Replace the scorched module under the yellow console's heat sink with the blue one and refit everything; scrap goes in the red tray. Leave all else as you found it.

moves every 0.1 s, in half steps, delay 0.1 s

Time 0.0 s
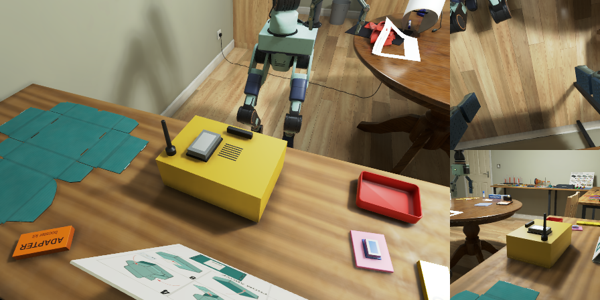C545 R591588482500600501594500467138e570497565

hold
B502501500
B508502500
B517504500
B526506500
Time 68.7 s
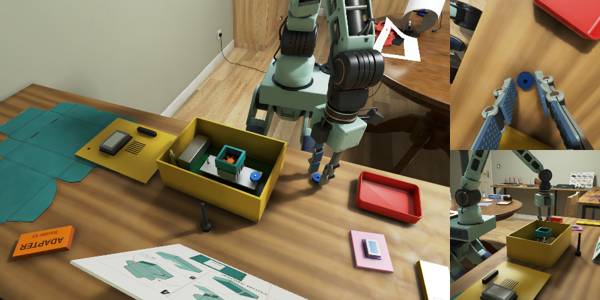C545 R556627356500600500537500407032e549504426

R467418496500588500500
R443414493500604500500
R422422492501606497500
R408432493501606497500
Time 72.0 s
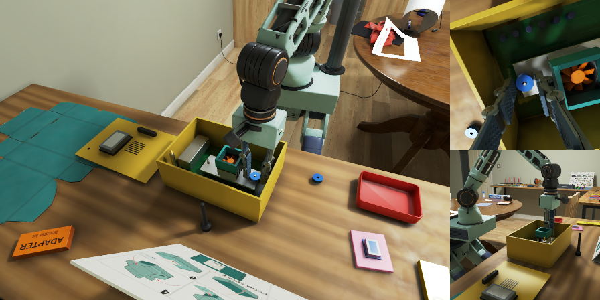C545 R514622352500600500412500547032e561510414

hold
hold
hold
hold
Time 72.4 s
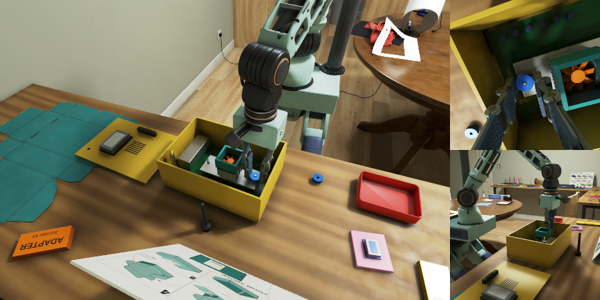C545 R514622352500600501412499547026e561510413

R499500498498492501500
R499500498498450501500
R499498498500406500500
R499498498500382500500
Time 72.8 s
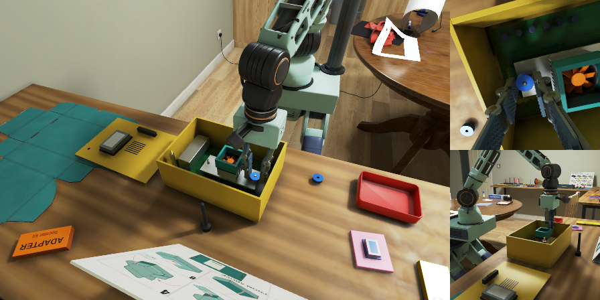C545 R514622352500600500406500534026e560509414

R499498498500380500500
R499498498500380500500
R499498498499384498500
R499498498499380498500
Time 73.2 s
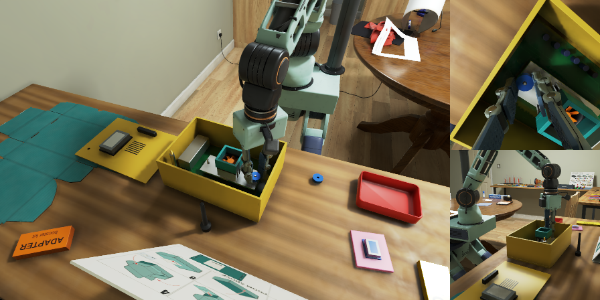C545 R514622352500600501409500458026e555508417

R501498497500380500500
R501498497500382500500
R502498499500380500500
R502498499500380500500
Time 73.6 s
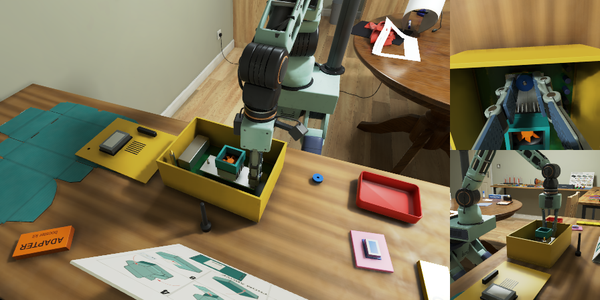C545 R514622352500600500487500401026e550507419

R502498499500380500500
R502496499500380500500
R500496500500380500500
R500496500500380500500
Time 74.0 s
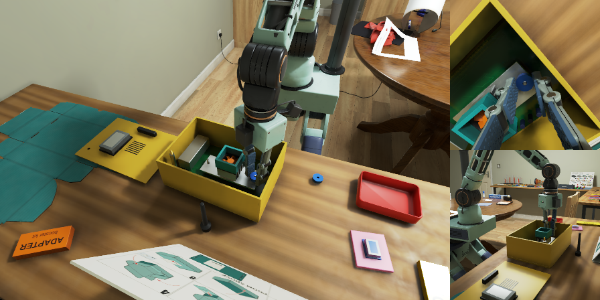C545 R514622352500600500569500428026e545506421

R500496500501380502500
R500496500501382502500
R500496500501380502500
R500496500501378502500
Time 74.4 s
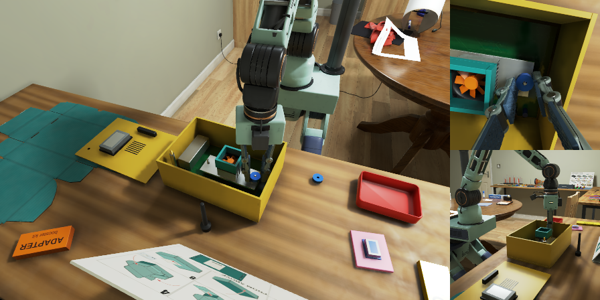C545 R514622352500600500600500508026e541506423

R500496500499380503500
R500496500498380501500
R498496501498382501500
R497496499498380501500
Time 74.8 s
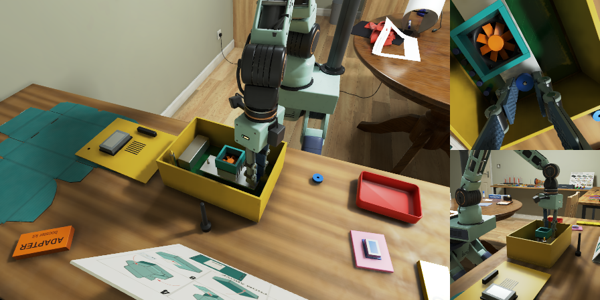C545 R515622352500600501555499583026e536507424

R497496499499382503500
R497496499498380501500
R497496499498380501500
R497496499498380501500
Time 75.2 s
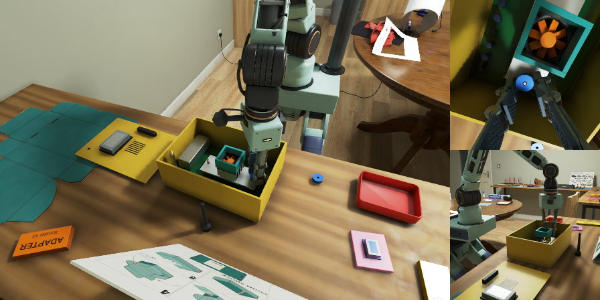C545 R515622352500600501469499595026e531507426

R496496498498382501500
R498496497498402501500
R498496497498428501500
R498496497498460501500e485504506
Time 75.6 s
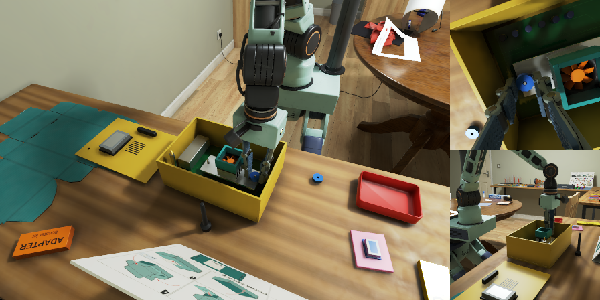C545 R515622353500600501409500542026e526508428

hold
hold
hold
R500500500500500500500
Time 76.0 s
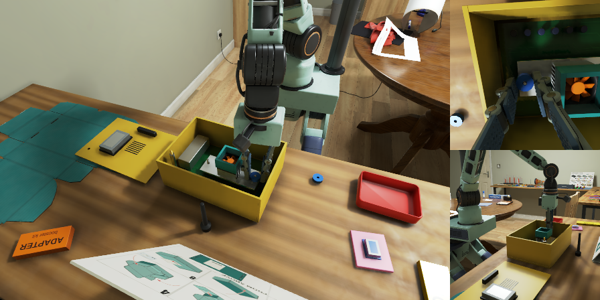C545 R515622353500600501403500525026e524509429

hold
hold
hold
R500500500500500500500
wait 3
R500500500500500500510
R500500500500500500506
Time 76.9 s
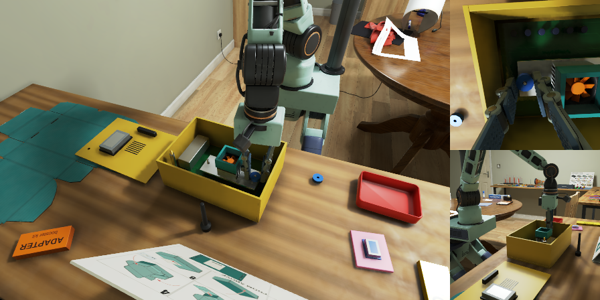C545 R515622353500600501403500524026e524509429

hold
hold
R500500500500512500500
R499498498498556501500
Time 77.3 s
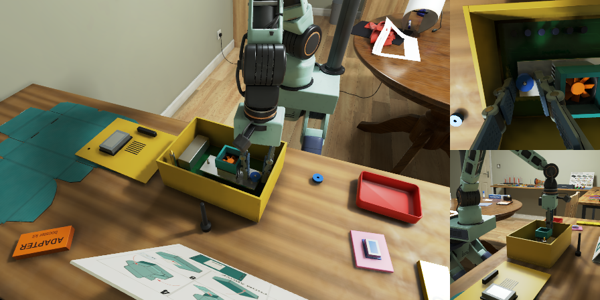C545 R514622352500600500403500524032e524509429

R501496497498598501500
R501496497500616500500
R499500498499620498500
R500500500499620498500
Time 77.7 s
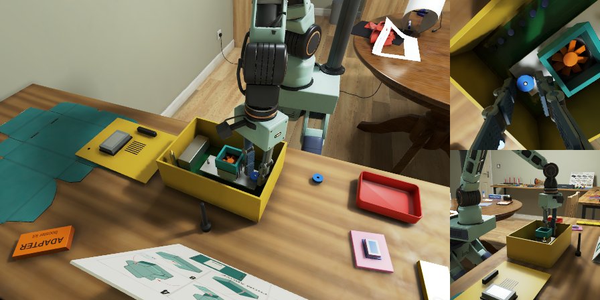C545 R514622352500600500444500583032e529508427

R501500502500618500500
R500500500500620500500
R500500500500620500500
R500500500499620498500
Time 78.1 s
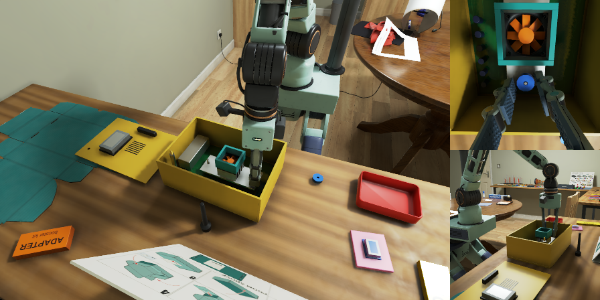C545 R514622352500600500530500595032e534507426

R500500500499618498500
R500500500500616500500
R500500500500620500500
R500500500499620498500
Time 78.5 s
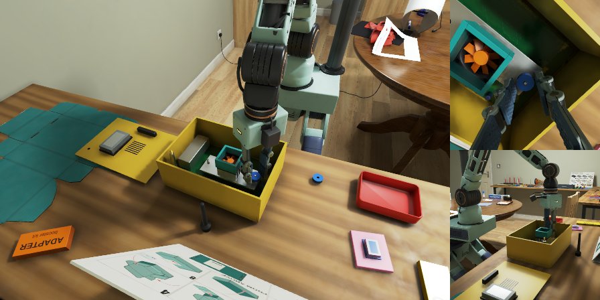C545 R514622352500600500593500537032e538506424

R500500500499620498500
R500500500502618499500
R500500500502620499500
R500502500500622500500
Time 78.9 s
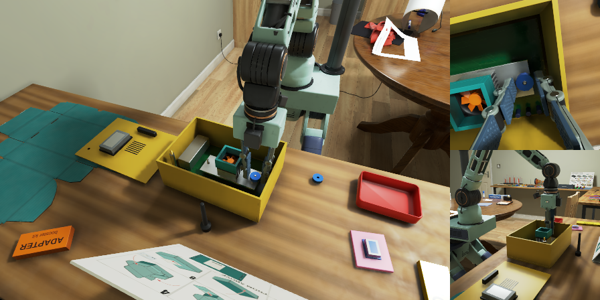C545 R514622352500600500587500450032e543506422

R501500502500620500500
R500500500500618500500
R500500500500618500500
R500502500500618500500
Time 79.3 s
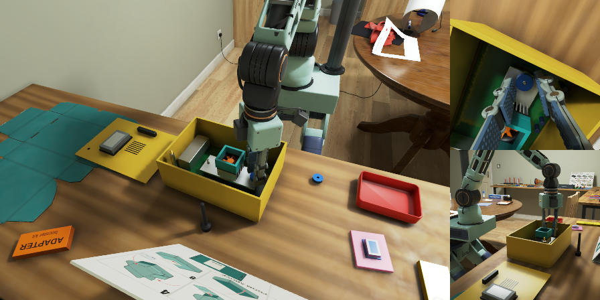C545 R514622352500600500515500401032e547507420

R500500500500620500500
R500500500500618500500
R500500500500618500500
R500502500500616500500
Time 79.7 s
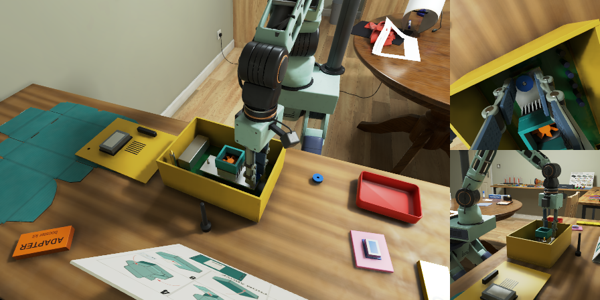C545 R514622352500600501432500427032e552507418

R500502500498618501500
R501500502500622500500
R501500502500616500500
R500500500500592500500
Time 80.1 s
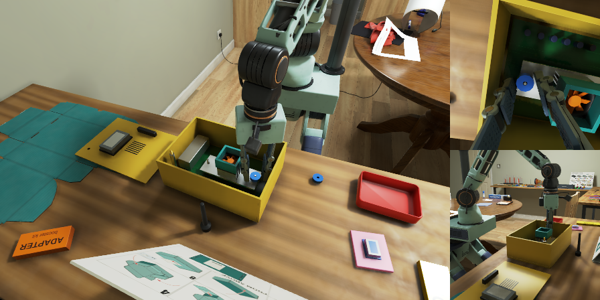C545 R514622352500600500400500507032e557508416

R500500500500570500500e524508489
R500500500500536500500
R502500499500510500500
hold
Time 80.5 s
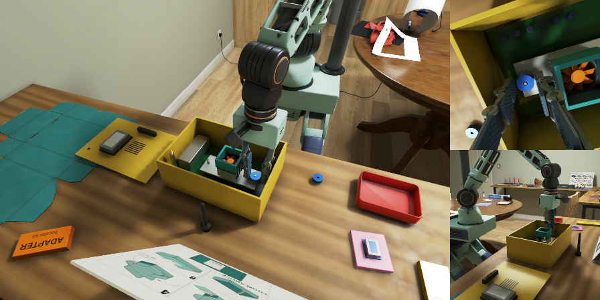C545 R515622352500600500412500548032e561510414

hold
R500500500500498500468
hold
R498502501500500500500
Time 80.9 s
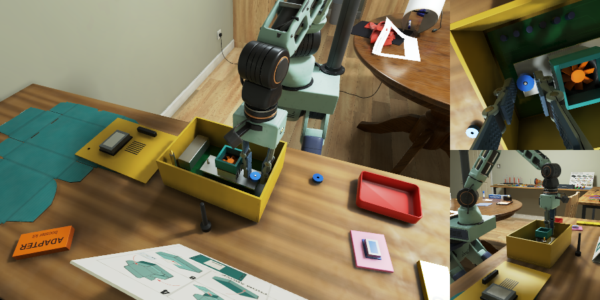C545 R514622352500600500412500547028e561510414

hold
hold
hold
R500500500500488500500
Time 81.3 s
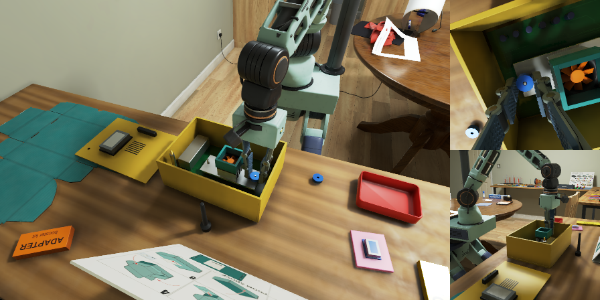C545 R514622352500600500412500548025e561510414

R500500500500446500500
R500500500500404500500
R499500498501384502500
R499500498500380500500
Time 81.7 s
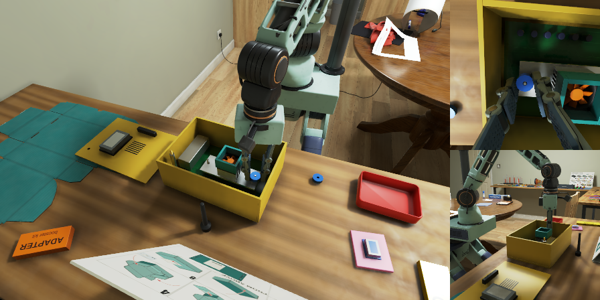C545 R514622352500600500400500500025e558509415

R500500500500380500500
R500500500498378501500
R502500499500378500500
R499500498500382500500
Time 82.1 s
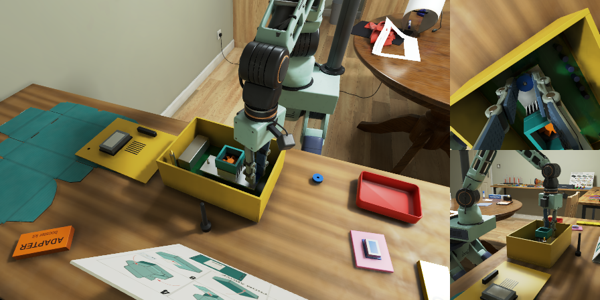C545 R514622352499600500437500422024e553507418

R500498500500380500500
R500498500500378500500
R500498500500382500500
R500498500500380500500
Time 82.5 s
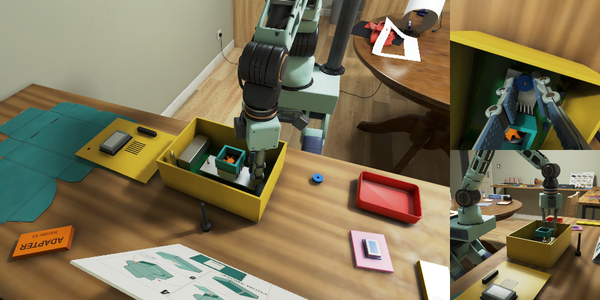C545 R514622352500600500523500403024e548507420

R500498500500382500500
R500498500501380502500
R500498500501380502500
R500498500501382502500
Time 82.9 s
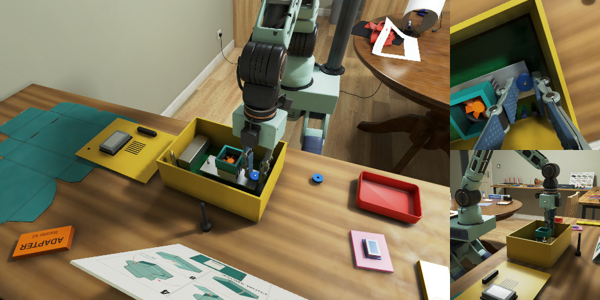C545 R514622352500600500590500457024e544506422

R499498498501382502500
R499498498501380502500
R499498498499378503500
R499498498498380501500
